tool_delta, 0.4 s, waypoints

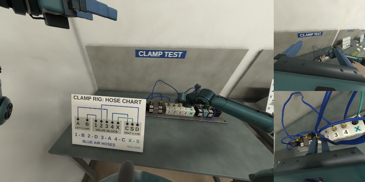R 279 419 464, -16 72 67, 94 32 -12, 13. L -103 -23 317, 66 18 73, 74 3 -67, 110. Base. Camera 578, 0 58 81, 100 0 0

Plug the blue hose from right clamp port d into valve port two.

R514510540472509474487 L500500500 B500500500
